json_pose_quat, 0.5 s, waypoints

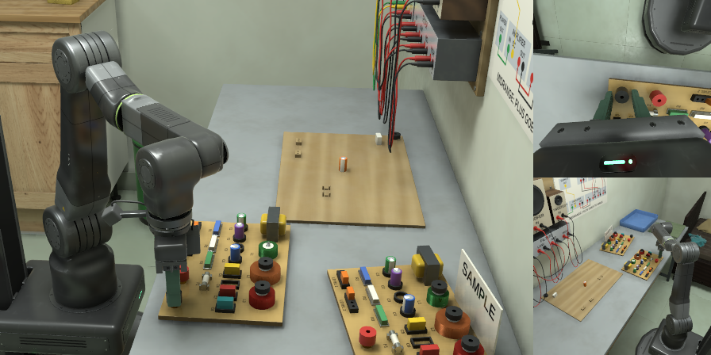R 357 -400 41, 0 0 -100, -19 98 0, 33. Base. Camera 565 -1333 735, -6 89 -46, 100 7 1
{"arm": {"position": [0.357, -0.400, 0.041], "rotation": [0.000, 0.096, -0.995, -0.001], "gripper": 0.033}, "base": [0.000, 0.000, 0.000]}

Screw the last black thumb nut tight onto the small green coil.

{"arm": {"position": [0.382, -0.346, 0.087], "rotation": [0.033, 0.200, -0.979, 0.007]}}
